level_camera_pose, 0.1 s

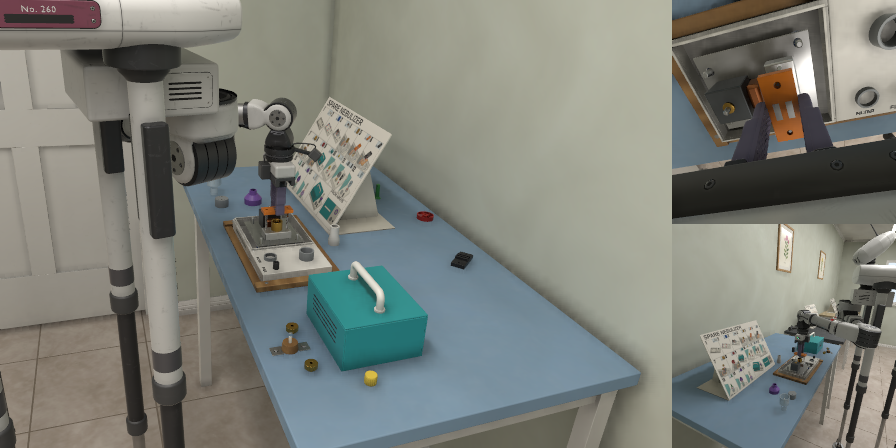R -102 544 1291, 0 100 0, 37 0 -93, 29. Base. Camera 1490, 3 41 91, 100 -7 0
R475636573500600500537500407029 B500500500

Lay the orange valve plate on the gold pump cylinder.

R475638573500600500537500407001
